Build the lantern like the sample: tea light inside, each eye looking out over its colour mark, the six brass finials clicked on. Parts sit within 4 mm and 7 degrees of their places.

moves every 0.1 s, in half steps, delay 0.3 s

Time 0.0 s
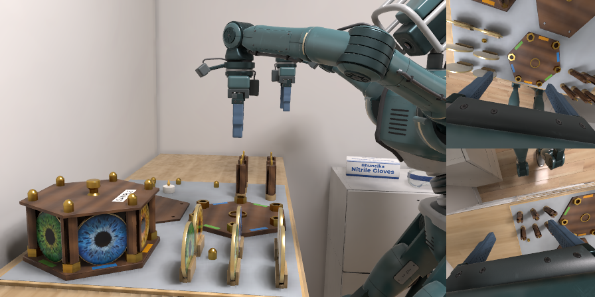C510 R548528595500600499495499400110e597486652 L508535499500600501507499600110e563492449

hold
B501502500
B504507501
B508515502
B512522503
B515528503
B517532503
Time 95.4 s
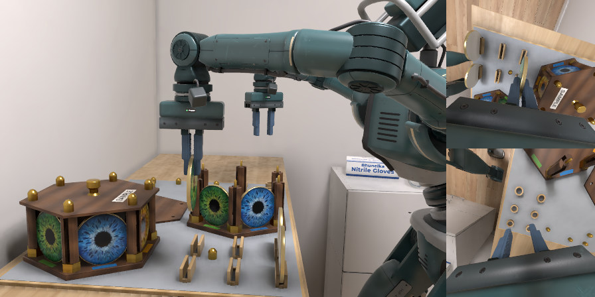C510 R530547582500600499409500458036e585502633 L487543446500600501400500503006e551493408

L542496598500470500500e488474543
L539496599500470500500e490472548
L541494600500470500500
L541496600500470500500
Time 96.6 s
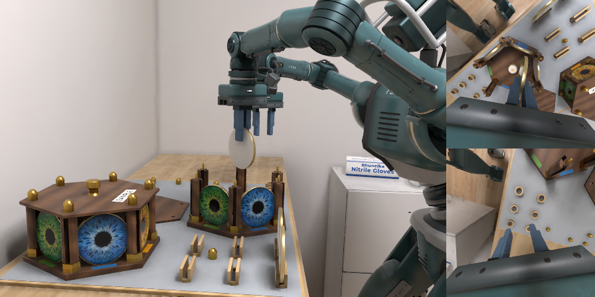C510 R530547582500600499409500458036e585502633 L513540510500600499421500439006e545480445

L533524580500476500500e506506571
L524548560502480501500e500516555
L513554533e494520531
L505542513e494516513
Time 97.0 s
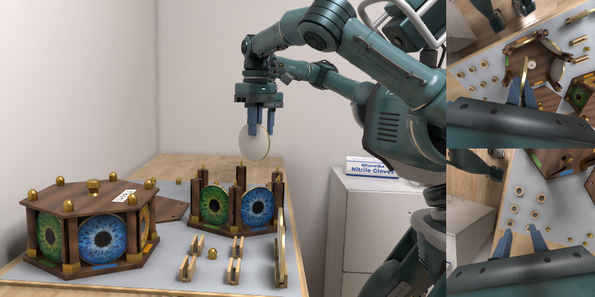C510 R530547582500600499409500458036e585502633 L520539528500600499434500425006e547478459

L501522503501500498500e496508503
L501508498e497502501
L501500498500500500500e498500499
hold
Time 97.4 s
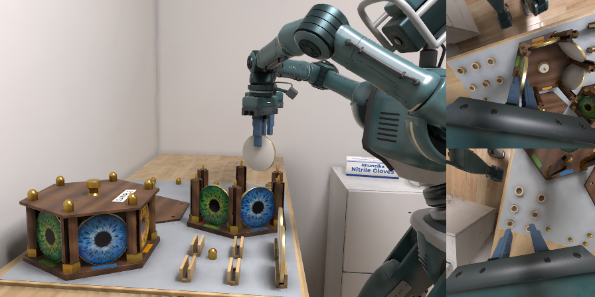C510 R530547582500600499409500458036e585502633 L524550537500600500441500419006e546482467

hold
L498506499
L500512500
L500518500
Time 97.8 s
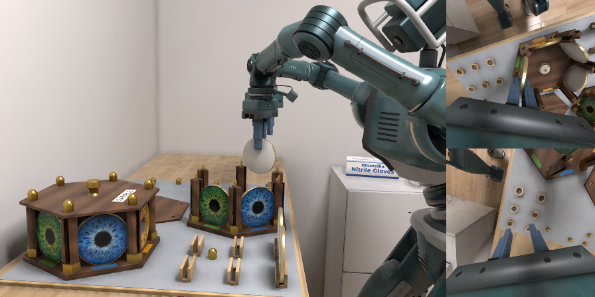C510 R530547582500600499409500458036e585502633 L524550537500600500441500419006e546482467

L500524500
L500532500
L500538500
L500546500
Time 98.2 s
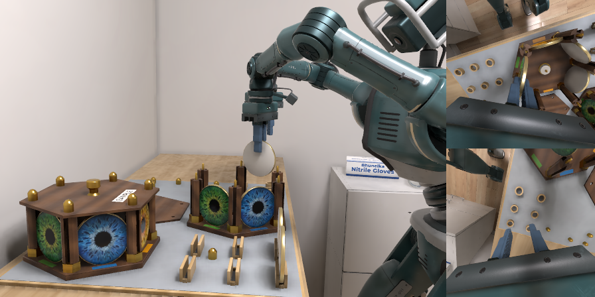C510 R530547582500600499409500458036e585502633 L524552537500600500441500419006e545483467

L500552500
L500552500
L500550500
L502540501
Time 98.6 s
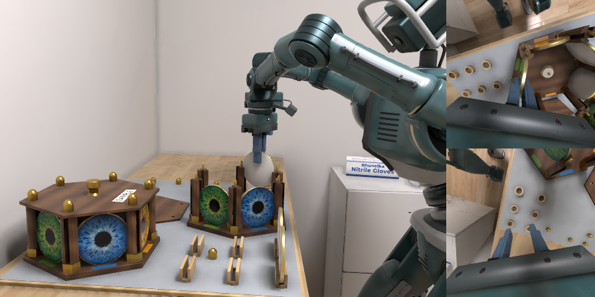C510 R530547582500600499409500458036e585502633 L523562537500600500442500419006e543488468

L500526500
L500512500
hold
hold
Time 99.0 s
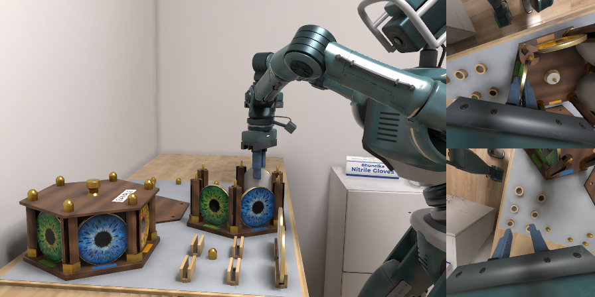C510 R530547582500600499409500458036e585502633 L523572537500600500442500419006e541492469

hold
L500500500500500500511
hold
hold
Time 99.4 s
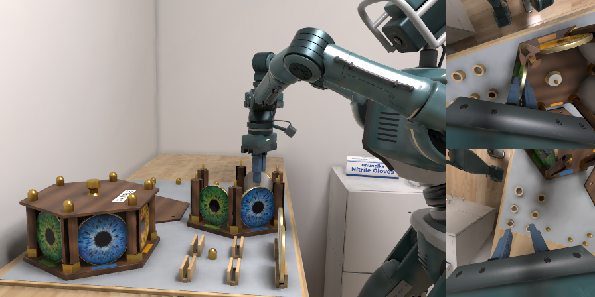C510 R530547582500600499409500458036e585502633 L523573537500600500442500419006e541492469

hold
L500490500
L500474500
L499452497
L500436496
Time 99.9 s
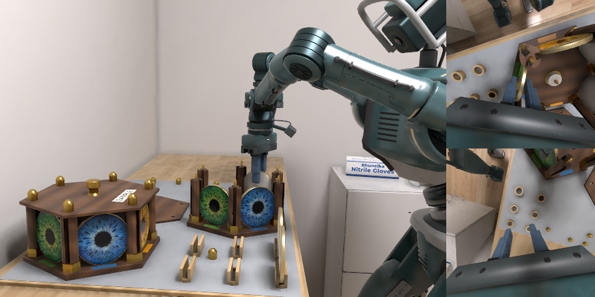C510 R530547582500600499409500458036e585502633 L523573537500600500442500419017e541492469

L501438476500506500509
L502458441500518500500
L502478412500526500500e501472414
L501490396500532500500e503478402
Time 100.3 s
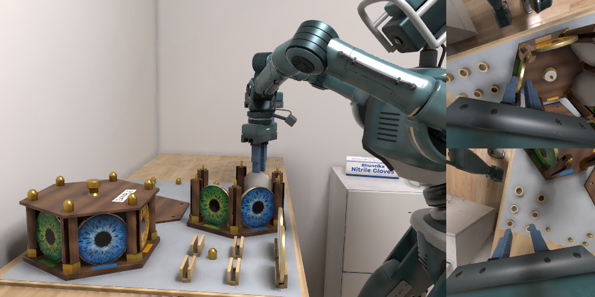C510 R530547582500600499409500458036e585502633 L523562536500600500441500419017e543486465

L501498392498532499500e505490396
L502500390498532499500e509498393
L502500390500532500500e515504394
L502500390500532500500e522508395
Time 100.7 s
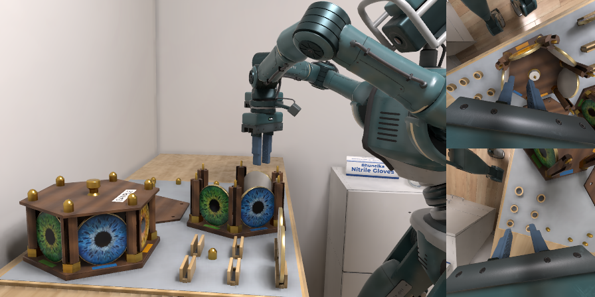C510 R530547582500600499409499458036e585502633 L524557517500600500426500433026e544482445

L503502388498532499500e530512397
L502500390498532499500e536516402
L502500390498532499500e542520403
L502500390498532499500e548526405
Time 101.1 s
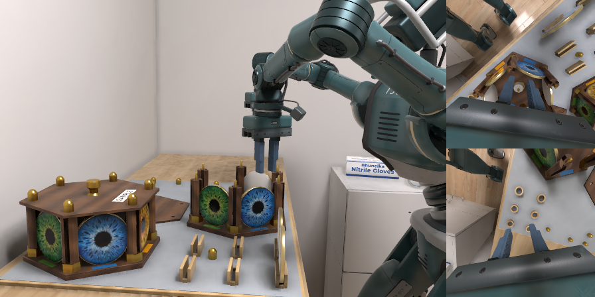C510 R530547582500600499409500458036e585502633 L524557496500600501414500449026e547483428

L502502390498532499500e552530410
L502500390500532500500e559534415
L501500392500532500500e564536422
L501500392498532499500e565540429
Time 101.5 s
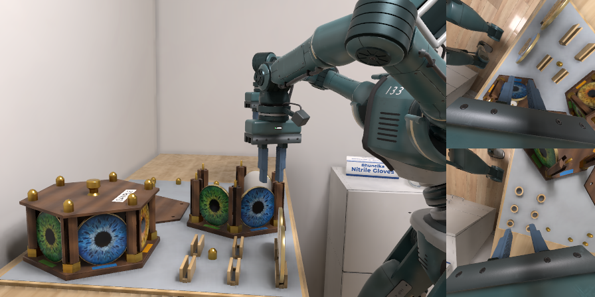C510 R530547582500600499409500458036e585502633 L525558470500600500403500474026e559489401

L501504396498532499500e563544439
L499512404498530499500e557542450
L500522427498522499500e543534465
L501530461500512500500
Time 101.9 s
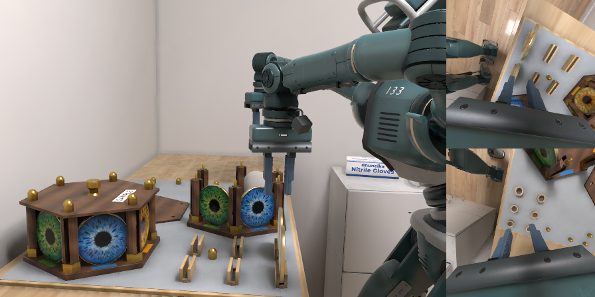C510 R530547582500600499409500458036e585502633 L526558447500600501400500497026e573497386

L500528487
L499516497
hold
hold
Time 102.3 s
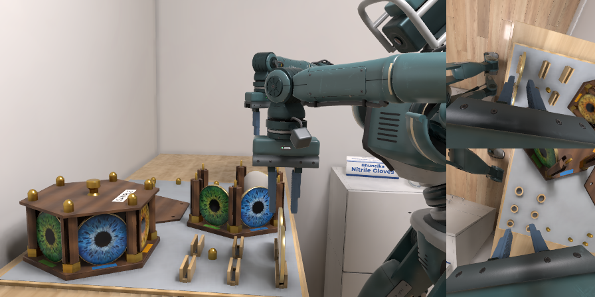C510 R530547582500600499409500458036e585502633 L526563434500600501401500511026e579503381

L499512502498498499500
L499528502
L499540502
L501544503e492524498
